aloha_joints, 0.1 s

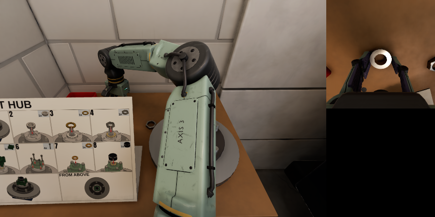R joints 13 121 -114 78 126 -76 76, 774 232 28, 0 0 -100, -37 -93 0, 56. Torso joints 599. Base. Camera 241 6 488, 76 5 -65, 7 -100 0
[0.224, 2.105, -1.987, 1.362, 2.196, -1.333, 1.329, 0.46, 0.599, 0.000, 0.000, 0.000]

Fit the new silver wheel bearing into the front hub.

[0.228, 2.104, -1.975, 1.359, 2.191, -1.343, 1.330, 0.35, 0.599, 0.000, 0.000, 0.000]
